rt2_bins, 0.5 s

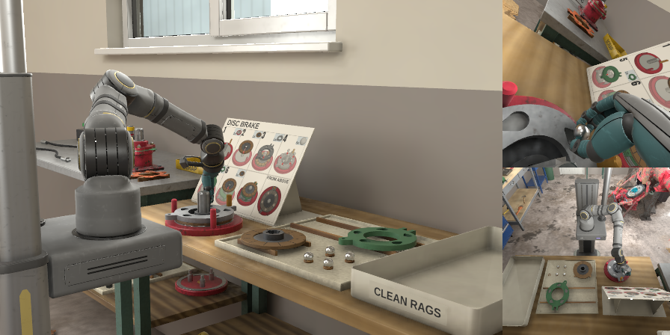R 525 299 60, 0 0 -100, 60 80 0, 16, tips 12 25 104, 20 55 105, 5 54 105. Base. Camera -529 -1175 460, 63 76 -17, 77 -64 0

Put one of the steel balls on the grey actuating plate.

0 128 128 126 128 128 128 212 129 128 128 128 128 128 128 127 127 128 128 128
